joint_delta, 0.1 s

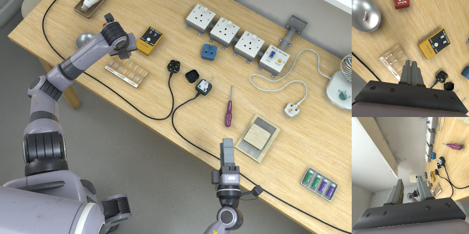R joints 47 -13 -35 62 -92 42 27, 534 204 219, 20 98 0, -1 0 -100, 38. L joints -14 53 42 100 43 -104 -110, 299 642 86, 14 25 -96, 99 0 14, 5. Torso joints 307. Camera 292 -45 1248, 10 33 -94, 98 -21 4

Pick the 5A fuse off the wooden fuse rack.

R500500500500500500501500 L494484520540564525502495
